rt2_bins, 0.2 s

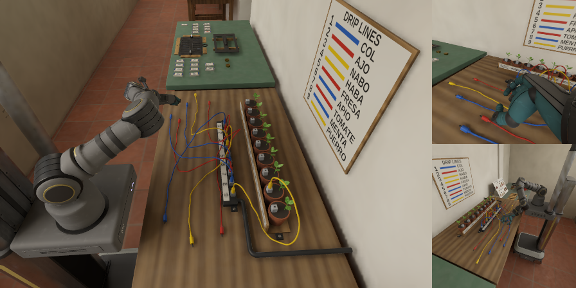R 291 524 970, 4 61 -79, 100 -5 1, 12, tips 14 22 91, 14 57 92, 5 37 62. Base. Camera 439 -409 1613, 4 71 -70, 100 -6 0

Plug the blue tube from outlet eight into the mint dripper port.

0 117 143 96 147 135 123 215 128 128 128 128 128 128 128 128 128 128 128 128
